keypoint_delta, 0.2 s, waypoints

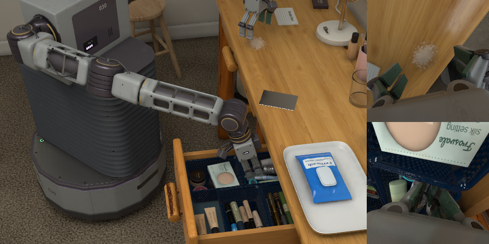R 182 1201 1130, 30 95 -4, -10 7 99, 12. L 225 994 1611, 0 100 0, -61 0 -79, 112. Camera 1232, -2 66 75, 100 3 0

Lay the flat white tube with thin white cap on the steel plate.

R501504501498500502498500493 L500500501500500500500500500
